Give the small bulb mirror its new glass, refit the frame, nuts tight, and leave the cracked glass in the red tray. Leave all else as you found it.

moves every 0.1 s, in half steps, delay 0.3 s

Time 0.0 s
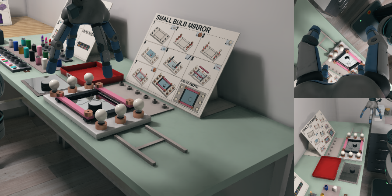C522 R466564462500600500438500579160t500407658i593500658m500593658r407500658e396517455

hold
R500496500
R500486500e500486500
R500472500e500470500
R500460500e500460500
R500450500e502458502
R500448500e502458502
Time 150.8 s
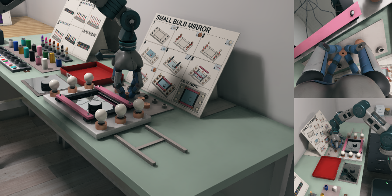C522 R486619551500600500560500580022t500480657i520500657m500521657r479500657e429513533

R500426500t500492500i508500500m500507500r493500500e473474496
R497408496500508500500t500498500
R480416475500544500500
R464440449498582502500
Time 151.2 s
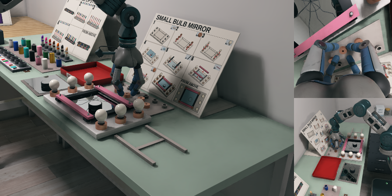C522 R486612551500600500560500580047t500467657i532500657m500533657r467500657e426510532

R452476434500600502500
R452506434500602502500
R465528453500590502500
R482538474498570502500
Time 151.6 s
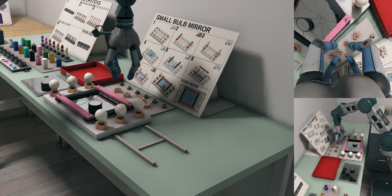C522 R481597544501600500587500550048t500466657i533500657m500533657r467500657e416501527

R494528489498540500500
R497510496500514500500
hold
hold
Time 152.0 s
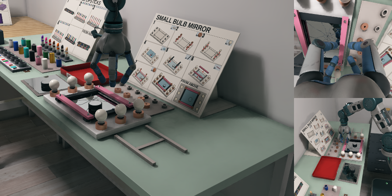C522 R475603535500600500600500493048t500466657i533500657m500533657r467500657e414500525

R502524502
R500548502
R500554500
R500544500e513524504
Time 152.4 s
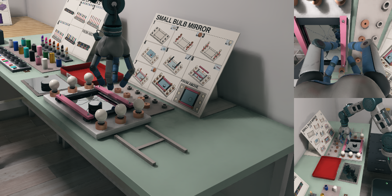C522 R475604535500600500599500490048t500466657i533500657m500533657r467500657e415501525

R500526500
hold
hold
Rt500505500i495500500m500495500r505500500
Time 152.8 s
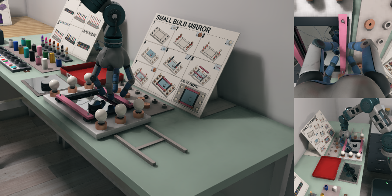C522 R475614535499600500599501490048t500466657i533500657m500533657r467500657e419506526

hold
Rt500505500i495500500m500495500
Rt500505500i495500500m500495500r505500500
Rt500505500i495500500m500495500
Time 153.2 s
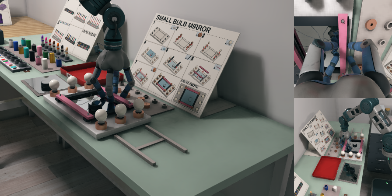C522 R475614535500600500600500490043t500469657i531500657m500531658r469500657e418505526

Rt500505500i495500500m500495500r505500500
Rt500501500i499500500m500499500r501500500
Rt500505497i491500496m500491496r509500496
R500498500t500511495i483500492m500482492r517500492
